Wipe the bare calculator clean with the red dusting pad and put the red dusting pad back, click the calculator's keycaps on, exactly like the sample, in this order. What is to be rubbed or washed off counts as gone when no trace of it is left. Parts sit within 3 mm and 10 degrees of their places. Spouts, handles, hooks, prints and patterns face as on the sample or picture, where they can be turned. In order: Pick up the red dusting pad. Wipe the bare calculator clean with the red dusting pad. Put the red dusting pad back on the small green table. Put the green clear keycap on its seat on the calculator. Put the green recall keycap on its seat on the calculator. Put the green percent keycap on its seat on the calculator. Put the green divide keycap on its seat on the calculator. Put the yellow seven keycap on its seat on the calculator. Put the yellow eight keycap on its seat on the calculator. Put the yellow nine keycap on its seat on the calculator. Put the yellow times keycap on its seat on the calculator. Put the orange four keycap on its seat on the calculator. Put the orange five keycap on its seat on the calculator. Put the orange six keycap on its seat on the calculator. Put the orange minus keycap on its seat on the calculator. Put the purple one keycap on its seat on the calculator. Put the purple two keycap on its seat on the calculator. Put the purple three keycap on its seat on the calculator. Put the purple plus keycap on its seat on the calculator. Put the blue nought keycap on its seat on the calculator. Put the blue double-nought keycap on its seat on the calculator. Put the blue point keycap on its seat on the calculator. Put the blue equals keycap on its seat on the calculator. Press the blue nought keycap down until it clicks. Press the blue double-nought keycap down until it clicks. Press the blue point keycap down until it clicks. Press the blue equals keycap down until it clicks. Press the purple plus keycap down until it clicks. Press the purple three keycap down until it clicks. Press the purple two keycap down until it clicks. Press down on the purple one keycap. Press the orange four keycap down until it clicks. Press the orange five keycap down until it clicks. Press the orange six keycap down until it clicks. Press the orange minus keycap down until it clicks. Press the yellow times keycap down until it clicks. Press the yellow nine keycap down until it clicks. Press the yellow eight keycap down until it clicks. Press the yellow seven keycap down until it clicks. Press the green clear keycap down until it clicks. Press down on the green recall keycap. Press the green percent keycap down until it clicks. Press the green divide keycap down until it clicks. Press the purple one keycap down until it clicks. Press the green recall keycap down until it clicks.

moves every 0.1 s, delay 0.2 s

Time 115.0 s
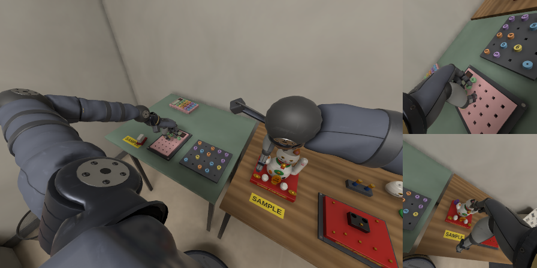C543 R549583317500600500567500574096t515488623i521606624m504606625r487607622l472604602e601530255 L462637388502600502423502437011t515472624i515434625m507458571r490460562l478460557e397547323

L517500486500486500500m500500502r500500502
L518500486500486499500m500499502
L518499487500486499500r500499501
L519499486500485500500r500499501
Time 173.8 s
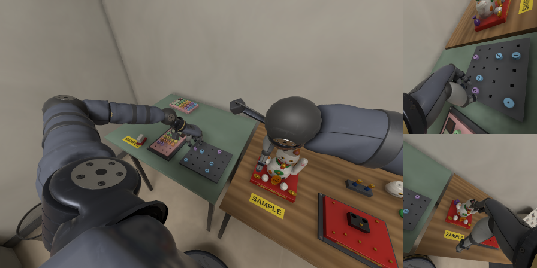C543 R549583317500600500567500574096t515488623i521606624m504606625r487607622l472604602e601530255 L492641377502600501403502477012t515472625i515434626m506456574r490460566l478461559e408559335

L500505500
hold
hold
L500501500501499500500t500494500i501506500
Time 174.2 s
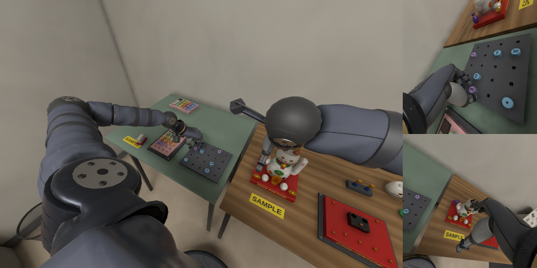C543 R549583317500600500567500574096t515488623i521606624m504606625r487607622l472604602e601530255 L493644377502600501403502477012t515472625i515434626m506456574r490460566l478461559e408560335

hold
L500501500500499500500t499493500i500506500
Lt500493499i500506499
L500501500t500494498
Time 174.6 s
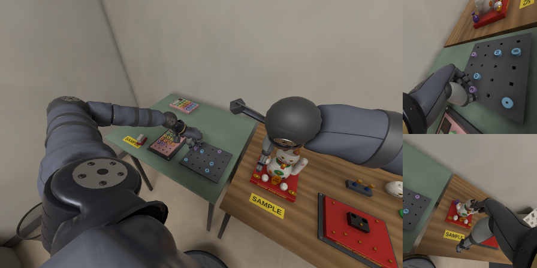C543 R549583317500600500567500574096t515488623i521606624m504606625r487607622l472604602e601530255 L493644377502600501403502476007t515469625i516438626m506456574r490460566l478461559e408560336

L500500500t501489496i502510496m500500498r500499498l501500498
L500496500t501484494i502515494m500500497r500500497
L500491500m500500497l501500497
L500487500i502514495m500500497r500500497
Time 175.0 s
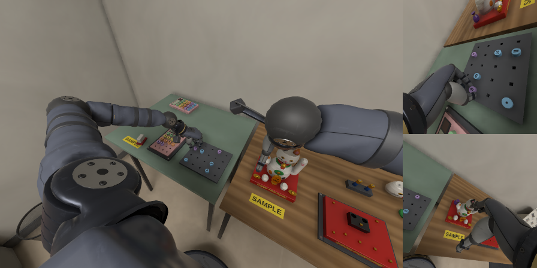C543 R549583317500600500567500574096t515488623i521606624m504606625r487607622l472604602e601530255 L492643377502600501403502475005t515468625i516439626m506456573r490460565l479461558e408560335

L498486500m500500497r500500497l500500498
L489487500m500500497l500500498
L478488501m500500497r500500497l500499498
L465492503
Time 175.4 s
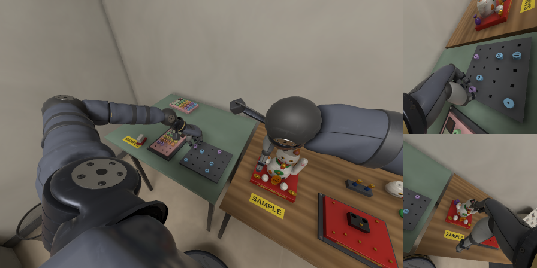C543 R549583317500600500567500574096t515488623i521606624m504606625r487607622l472604602e601530255 L491638377502600501403503475004t515467624i516440625m506456569r490460561l479461556e405557333

L456497503m500500497r500499497l500499498
L452500503
L453501504
L456501504m500500497r500499498l500499498e487494483
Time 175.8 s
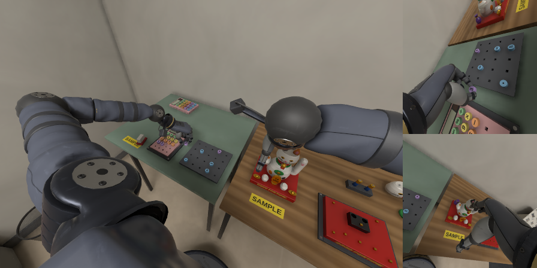C543 R549583317500600500567500574096t515488623i521606624m504606625r487607622l472604602e601530255 L475635378502600502403503475004t515467624i516440625m506456566r490460558l479459553e398551325

L461501502
L471504502
L480508501m500499499r499498499
L490509501
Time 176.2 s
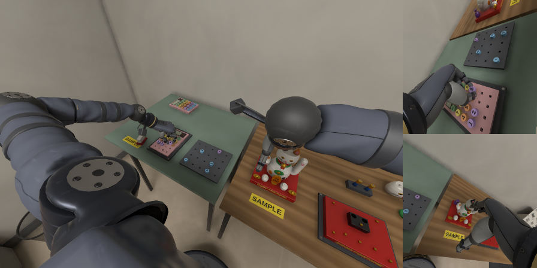C543 R549583317500600500567500574096t515488623i521606624m504606625r487607622l472604602e601530255 L457636380503600502403503475004t515467624i516440625m507456563r490459556l478458551e394549319

L497508501
L500505500
hold
hold
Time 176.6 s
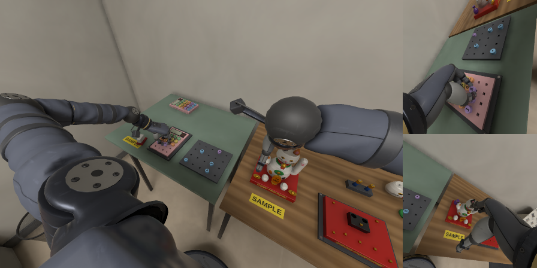C543 R549583317500600500567500574096t515488623i521606624m504606625r487607622l472604602e601530255 L453640380502600501403503475005t515467624i516440625m507455563r490457556l478458551e394549319

hold
L501500500500497500500
L501501500500495499500
L501503499
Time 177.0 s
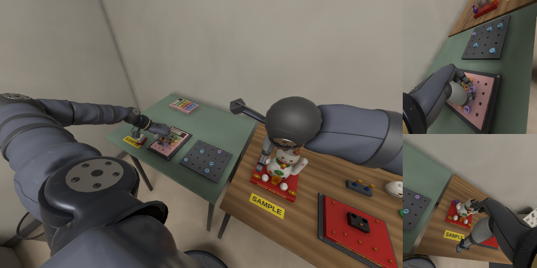C543 R549583317500600500567500574096t515488623i521606624m504606625r487607622l472604602e601530255 L453640380502600501404502474005t515467624i516440625m507455563r490457556l478458551e394549319

L501505499500499500500
hold
hold
hold
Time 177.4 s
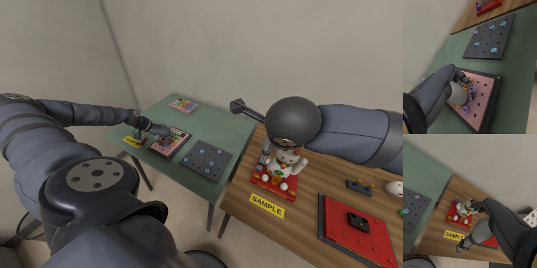C543 R549583317500600500567500574096t515488623i521606624m504606625r487607622l472604602e601530255 L453641380503600501404503471005t515467624i516440625m507455563r490457556l478458551e394549320

hold
L500501499t501493498i501507498
L500502500t500501500i500501500
Lt500502500i500499500
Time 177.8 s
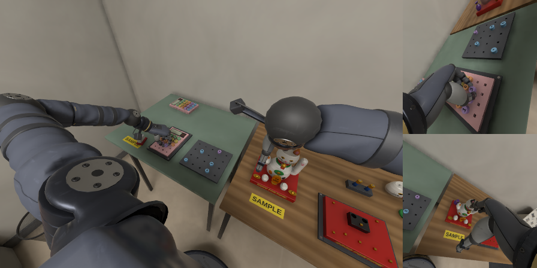C543 R549583317500600500567500574096t515488623i521606624m504606625r487607622l472604602e601530255 L453641380503600501404503471005t515467624i515439625m507455563r490457556l478458551e394549320

Lt500502500i500497500
L500495499t500503500i500496500
L501490499
L508489499m500500502r500501502l500501501
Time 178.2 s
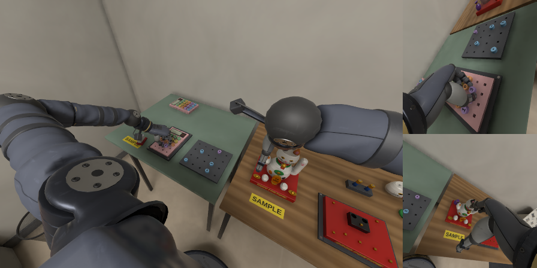C543 R549583317500600500567500574096t515488623i521606624m504606625r487607622l472604602e601530255 L453641380503600501404503471009t514470624i515437625m507455563r490457556l478458551e394549319

L518490498i500499500m500502504r500502504l500501504
L532494496500501500500t501501500m500502508l500501503
L544498494m500501504r500501506l501501505
L549500494500501500500m500500502
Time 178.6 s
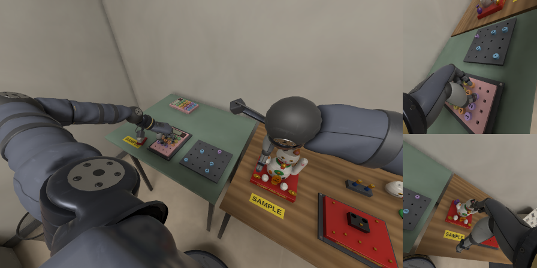C543 R549583317500600500567500574096t515488623i521606624m504606625r487607622l472604602e601530255 L461637379503600502404503471012t514472624i515434626m507457567r490459559l478459554e395549321

L549500494500501500500m500500502r500500504l500500503
L548499494500501500500l500500502
L548499494500501500500r500500502
L549500493500501500500m500500502r500500502
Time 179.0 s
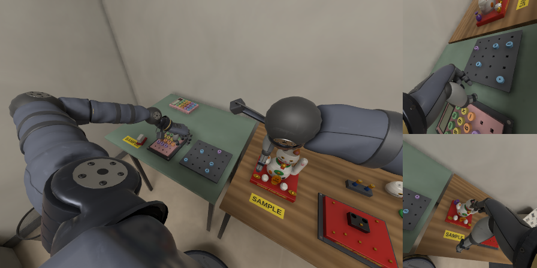C543 R549583317500600500567500574096t515488623i521606624m504606625r487607622l472604602e601530255 L482637376502600501404503473012t515473624i515434626m507457570r490459564l478460558e401554329

L549500494m500500502l501500501
L548499494500501500500
L547499494m499500502
L545500494l500501501
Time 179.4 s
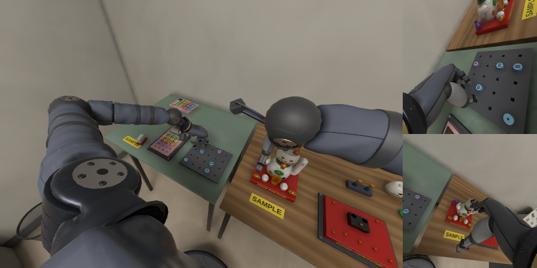C543 R549583317500600500567500574096t515488623i521606624m504606625r487607622l472604602e601530255 L504637374502600501403502475012t515473624i515434626m507457572r490459566l479460559e412562338

L541500495501501500500m500499502
L530504496
L519508497500501499500
L509511498
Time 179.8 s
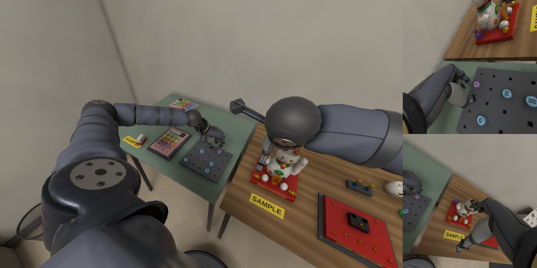C543 R549583317500600500567500574096t515488623i521606624m504606625r487607622l472604602e601530255 L521638372502600501403502476012t515473624i516434626m506456574r490459566l478461560e423569345

L503511499500500500500e506501503
L500510500
L500508501
hold
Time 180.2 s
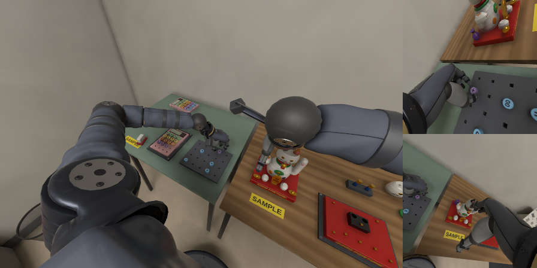C543 R549583317500600500567500574096t515488623i521606624m504606625r487607622l472604602e601530255 L524642371502600501403503476012t515473624i516434626m507456575r490459566l478461560e426570346

hold
hold
L499500499t500495500i500505500
L499500499500499500500
Lt500495500i500505500
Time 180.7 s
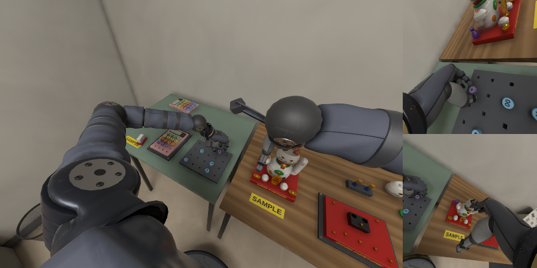C543 R549583317500600500567500574096t515488623i521606624m504606625r487607622l472604602e601530255 L524643371503600501403503476012t515473624i516434626m507456575r490459566l478461560e427570346

Lt500495500i501506500
Lt500497499i500504499
Lt500492498i501509497m500500497r500500498l501499498
L500496500t501487495i502514494r500500497
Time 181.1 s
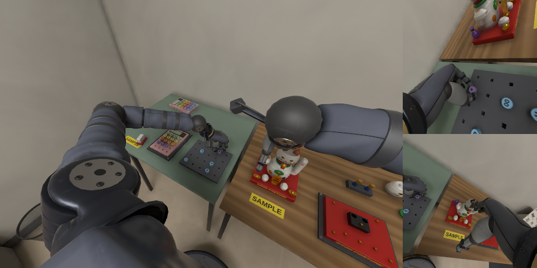C543 R549583317500600500567500574096t515488623i521606624m504606625r487607622l472604602e601530255 L524643371503600501403503475006t515469625i516439626m507456575r490459566l478461560e426570346

L500491500t501485495m500500497l501499497
L500487500t502484495i503514495m500500497r500500497l501500497
L498486500i502514496m500500497r500500497
L488486500m500500497l500500498
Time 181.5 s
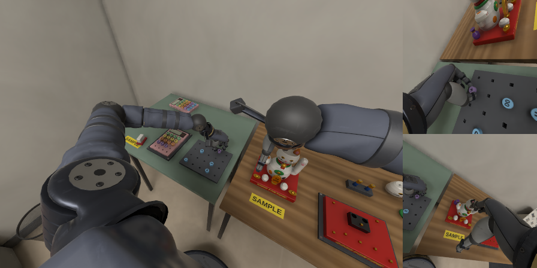C543 R549583317500600500567500574096t515488623i521606624m504606625r487607622l472604602e601530255 L524641371502600501403503475005t515468624i516440625m507456572r490459563l479460557e426569346

L476488502m500500497r500500497l500500498
L462493503
L452498503t502486496m500500497r500499497l500499498
L449500504
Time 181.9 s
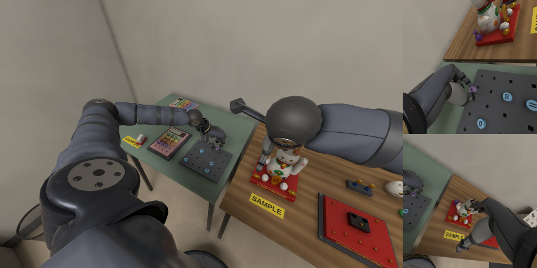C543 R549583317500600500567500574096t515488623i521606624m504606625r487607622l472604602e601530255 L516635372503600501403503475004t515467624i515440626m507456568r490459560l479460554e417564342

L449500504m500500497r500499498l500499498
L449500504
L449500504m500499497r500499498l500499498
L449500505
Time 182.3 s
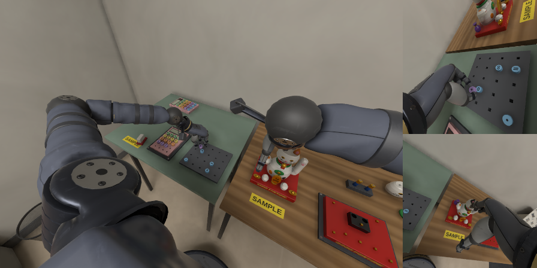C543 R549583317500600500567500574096t515488623i521606624m504606625r487607622l472604602e601530255 L494635373503600501403503475005t515468624i516440626m507456565r490459557l478459552e404556331

L450500504
L453500504
L458500504
L468504502
